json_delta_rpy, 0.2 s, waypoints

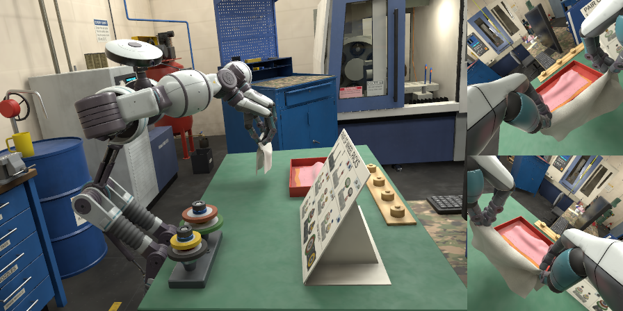R 650 -325 204, 0 0 -100, 100 9 0, 0, tips 23 52 151, 30 72 154, 6 72 154. L 669 -132 205, 1 0 -100, -98 22 -1, 0, tips 21 -50 154, 30 -62 155, 6 -66 155. Base. Camera 668 -1687 546, -9 96 -28, 99 6 -11

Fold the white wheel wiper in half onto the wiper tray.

{"right": {"position": {"x": 0.0, "y": 0.3, "z": -0.9}, "rotation": {"roll": 0.4, "pitch": -0.1, "yaw": -0.7}, "thumb": {"thumb_x": 0.0, "thumb_y": 10.0, "thumb_z": -3.9}, "index": {"index_x": -0.5, "index_y": -8.6, "index_z": -3.2}, "middle": {"middle_x": -0.3, "middle_y": -2.0, "middle_z": -1.6}}, "left": {"position": {"x": 0.0, "y": 0.1, "z": 0.0}, "thumb": {"thumb_x": 2.7, "thumb_y": -21.0, "thumb_z": -7.5}, "index": {"index_x": -0.5, "index_y": 13.4, "index_z": -5.8}, "middle": {"middle_x": 0.5, "middle_y": 7.0, "middle_z": -3.4}}, "base": {"forward": 0.4, "left": -0.5, "turn_left": 0.0}}
